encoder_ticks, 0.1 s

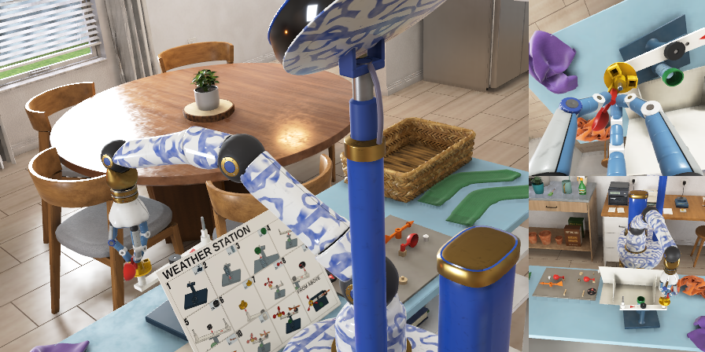R joints -14 44 4 59 1 78 155, 612 171 233, -4 5 -100, -76 -66 0, 5, tips 0 -18 147, 6 3 146, -6 3 146. Torso joints 584. Base. Camera -594 828 1048, 67 -60 -43, -70 -71 -10
1892,2548,2091,2720,2059,2939,3816,5,0,-18,147,6,3,146,-6,3,146,584,0,0,2048

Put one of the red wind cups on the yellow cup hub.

1891,2552,2088,2736,2061,2919,3825,0,0,-5,141,-4,-6,139,5,-7,138,584,0,0,2048
